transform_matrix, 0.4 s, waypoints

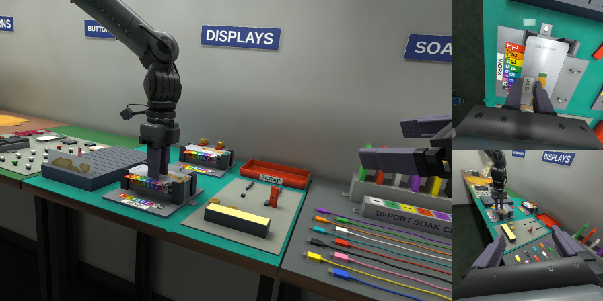R 173 -89 250, 69 68 -26, 72 -58 38, 94. L 331 361 71, 0 0 -100, 100 -9 0, 26. Base. Camera -270 28 316, 93 26 -25, 29 -95 10
right matrix: -0.106 0.720 0.685 0.173 0.450 -0.580 0.679 -0.089 0.886 0.381 -0.263 0.250; gripper: 0.094
left matrix: 0.092 0.996 -0.001 0.331 0.996 -0.092 0.004 0.361 0.004 -0.001 -1.000 0.071; gripper: 0.026
base: 0.000 0.000 0.000

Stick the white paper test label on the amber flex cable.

right matrix: -0.106 0.720 0.686 0.173 0.450 -0.580 0.679 -0.089 0.886 0.381 -0.263 0.250
left matrix: 0.103 0.995 0.000 0.331 0.995 -0.103 0.003 0.360 0.003 -0.001 -1.000 0.082
